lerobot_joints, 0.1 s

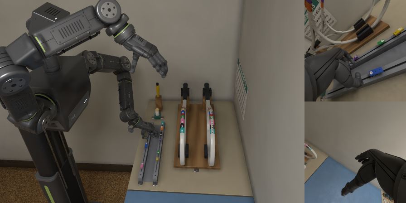R joints 161 30 -125 90 -60 76 -134, 484 -143 722, 0 0 -100, 100 0 0, 81, tips 13 -10 103, 18 89 104, 3 90 105, -11 90 102, -24 88 86. L joints 28 64 -93 115 -15 -65 115, 335 281 60, 6 2 -100, -95 -30 -6, 16, tips 14 -20 90, 14 -60 92, 5 -36 63, -8 -34 55, -18 -32 50. Torso joints 891. Base. Camera 683 -836 1097, -23 80 -56, 97 22 -8
{"right_j1.pos": 160.8, "right_j2.pos": 30.5, "right_j3.pos": -125.4, "right_j4.pos": 89.8, "right_j5.pos": -60.3, "right_j6.pos": 75.6, "right_j7.pos": -133.6, "right_grip.pos": 100, "right_thumb_x.pos": 12.5, "right_thumb_y.pos": -10.4, "right_thumb_z.pos": 103.3, "right_index_x.pos": 17.8, "right_index_y.pos": 89.0, "right_index_z.pos": 104.3, "right_middle_x.pos": 3.3, "right_middle_y.pos": 89.6, "right_middle_z.pos": 105.3, "right_ring_x.pos": -10.6, "right_ring_y.pos": 89.9, "right_ring_z.pos": 102.2, "right_little_x.pos": -23.7, "right_little_y.pos": 87.8, "right_little_z.pos": 85.8, "left_j1.pos": 28.1, "left_j2.pos": 63.5, "left_j3.pos": -93.3, "left_j4.pos": 115.4, "left_j5.pos": -15.1, "left_j6.pos": -64.5, "left_j7.pos": 114.6, "left_grip.pos": 19, "left_thumb_x.pos": 14.1, "left_thumb_y.pos": -19.7, "left_thumb_z.pos": 90.3, "left_index_x.pos": 14.1, "left_index_y.pos": -59.6, "left_index_z.pos": 91.9, "left_middle_x.pos": 5.3, "left_middle_y.pos": -36.3, "left_middle_z.pos": 62.7, "left_ring_x.pos": -8.3, "left_ring_y.pos": -33.7, "left_ring_z.pos": 55.3, "left_little_x.pos": -18.1, "left_little_y.pos": -32.5, "left_little_z.pos": 49.6, "t1.pos": 891.1, "forward.pos": 0.0, "left.pos": 0.0, "turn_left.pos": 0.0}

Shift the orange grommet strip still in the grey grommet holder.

{"right_j1.pos": 160.8, "right_j2.pos": 30.5, "right_j3.pos": -125.4, "right_j4.pos": 89.8, "right_j5.pos": -60.3, "right_j6.pos": 75.6, "right_j7.pos": -133.6, "right_grip.pos": 100, "right_thumb_x.pos": 12.5, "right_thumb_y.pos": -10.3, "right_thumb_z.pos": 103.3, "right_index_x.pos": 17.8, "right_index_y.pos": 89.0, "right_index_z.pos": 104.3, "right_middle_x.pos": 3.3, "right_middle_y.pos": 89.6, "right_middle_z.pos": 105.3, "right_ring_x.pos": -10.6, "right_ring_y.pos": 89.9, "right_ring_z.pos": 102.2, "right_little_x.pos": -23.7, "right_little_y.pos": 87.8, "right_little_z.pos": 85.8, "left_j1.pos": 31.5, "left_j2.pos": 71.7, "left_j3.pos": -93.0, "left_j4.pos": 110.2, "left_j5.pos": -15.2, "left_j6.pos": -47.2, "left_j7.pos": 111.9, "left_grip.pos": 20, "left_thumb_x.pos": 14.2, "left_thumb_y.pos": -19.6, "left_thumb_z.pos": 90.3, "left_index_x.pos": 14.1, "left_index_y.pos": -59.7, "left_index_z.pos": 91.9, "left_middle_x.pos": 5.3, "left_middle_y.pos": -36.2, "left_middle_z.pos": 62.7, "left_ring_x.pos": -8.4, "left_ring_y.pos": -34.3, "left_ring_z.pos": 54.7, "left_little_x.pos": -18.1, "left_little_y.pos": -32.7, "left_little_z.pos": 49.5, "t1.pos": 891.0, "forward.pos": 0.0, "left.pos": 0.0, "turn_left.pos": 0.0}
